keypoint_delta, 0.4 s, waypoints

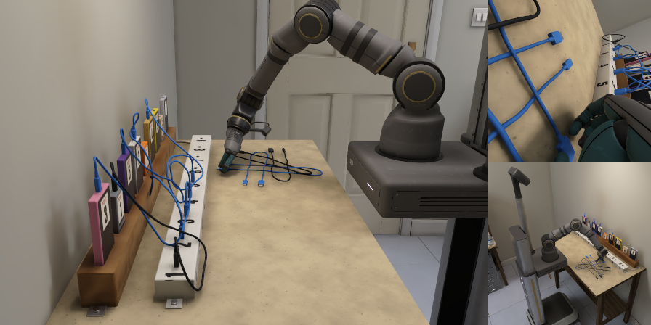R -50 423 1150, -35 93 4, -15 -2 -99, 13, tips 14 21 90, 14 58 92, 6 36 62. Base. Camera 1243, 0 33 95, 100 -1 0

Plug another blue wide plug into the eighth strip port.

R500503497499501500499501500t501500501i500500500m500501500 B500500500
